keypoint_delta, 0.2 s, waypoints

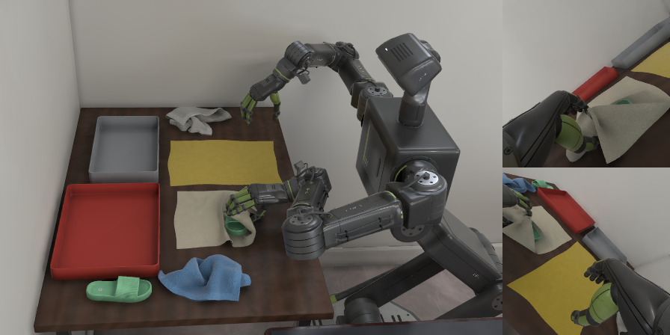R 88 979 1715, -1 100 0, -95 -1 -33, 69, tips 15 5 124, 21 89 126, 4 89 125, -13 89 121, -27 92 108. L 40 1096 1390, -52 85 -7, 85 52 9, 59, tips 16 -16 126, 21 -87 127, 4 -93 125, -13 -93 122, -28 -95 107. Base. Camera 1935, 3 56 83, 100 -6 0

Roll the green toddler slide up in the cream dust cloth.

R500500500504500502496500499t500501500i500499500m501500500r500499500l500500500 L500501500468479496532519502t502474493i500518497m500514499r500509500l500508502 B500500500
